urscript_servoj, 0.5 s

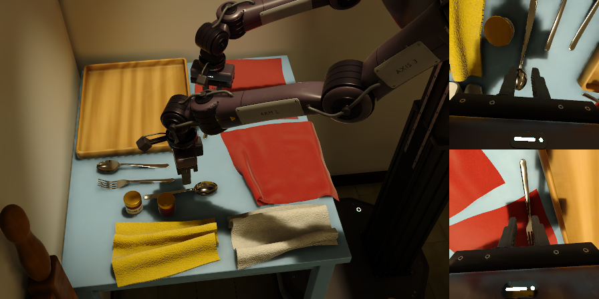R joints 5 9 -4 74 -37 -75 -33, 454 -222 66, 0 0 -100, 95 -31 0, 24. L joints 31 -11 -19 38 -2 -70 30, 550 40 72, 0 0 -100, 12 -99 0, 24. Torso joints 944. Base. Camera 548 810 1039, -8 -65 -75, -99 12 0
servoj([0.0935, 0.1498, -0.0613, 1.2855, -0.6511, -1.3144, -0.5684]) # right
rq_move(199) # right
servoj([0.5392, -0.1876, -0.3249, 0.6612, -0.0341, -1.2234, 0.5251]) # left
rq_move(199) # left
set_torso([0.944])
set_base([0.000, 0.000, 0.0000])

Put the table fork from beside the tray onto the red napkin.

servoj([0.1735, 0.1842, -0.1565, 1.1071, -0.5908, -1.1912, -0.6191]) # right
servoj([0.5388, -0.1875, -0.3249, 0.6623, -0.0341, -1.2238, 0.5251]) # left
set_base([0.000, 0.000, -0.0001])
